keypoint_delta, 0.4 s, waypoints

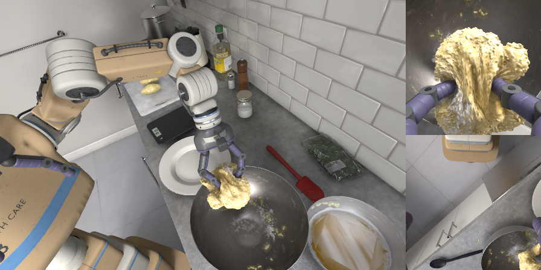R -323 281 160, 0 100 0, 33 0 94, 126, tips 0 -74 146, 0 74 147. L -20 461 299, 15 91 -39, -94 0 -35, 38, tips 0 27 146, 0 -27 146. Camera 649, -12 70 70, 98 17 0

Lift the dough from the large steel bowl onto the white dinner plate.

R500500500500501501500500501 L451481579514499508481500495t500490498i500514497
